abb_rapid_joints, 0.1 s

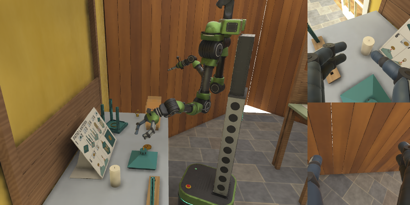R joints 18 -9 141 18 -74 74, 519 -380 398, 69 -62 -37, -52 -79 33, 126, tips 0 -75 146, 12 74 147, -12 74 147. L joints 71 0 111 42 -59 69, 311 738 268, 19 82 -54, 97 -23 -1, 42, tips 0 30 145, 12 -29 147, -12 -29 147. Torso joints 737. Base. Camera -174 1663 875, 38 -85 -37, -91 -42 2
T_ROB_R: MoveAbsJ [17.6,-8.9,141.1,17.7,-74.5,74.0], vmax, fine, tool0;
T_ROB_R: g_MoveTo 126.1;
T_ROB_R: Set_thumb [0.0,-74.9,145.6];
T_ROB_R: Set_index [11.5,73.7,146.7];
T_ROB_R: Set_middle [-11.5,73.7,146.7];
T_ROB_L: MoveAbsJ [71.2,-0.2,111.0,41.8,-59.3,68.8], vmax, fine, tool0;
T_ROB_L: g_MoveTo 41.7;
T_ROB_L: Set_thumb [0.0,29.9,145.4];
T_ROB_L: Set_index [11.5,-28.7,146.6];
T_ROB_L: Set_middle [-11.5,-29.1,147.0];
Set_torso [737.2];
Set_base [0.0,0.0,0.0];

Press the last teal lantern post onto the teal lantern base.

T_ROB_R: MoveAbsJ [17.5,-8.9,141.1,17.7,-74.4,74.1], vmax, fine, tool0;
T_ROB_R: Set_index [11.5,73.6,146.7];
T_ROB_R: Set_middle [-11.5,73.6,146.8];
T_ROB_L: MoveAbsJ [75.7,4.0,105.7,38.1,-54.9,72.4], vmax, fine, tool0;
T_ROB_L: g_MoveTo 41.4;
T_ROB_L: Set_thumb [0.0,29.5,145.4];
T_ROB_L: Set_index [11.5,-29.3,146.5];
